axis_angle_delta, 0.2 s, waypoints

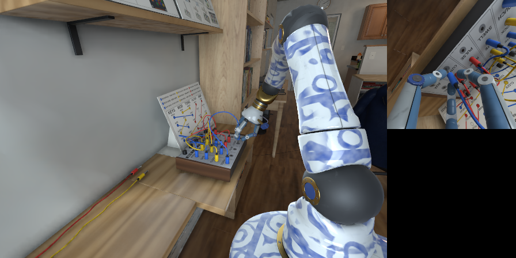R 383 -386 95, 42 17 -89, 84 31 45, 24, tips 0 -20 147, 17 10 146, -17 10 147. Base. Camera 120 356 459, 53 -76 -39, -83 -56 -4

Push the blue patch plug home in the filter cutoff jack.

position: 0.4 0.1 0.1; rotation: -0.36 0.93 -0.02 14.7; gripper: 2.4; thumb: 0.0 0.0 0.0; index: 0.0 0.0 0.0; middle: 0.0 0.0 -0.1
base: 0.0 0.0 0.0
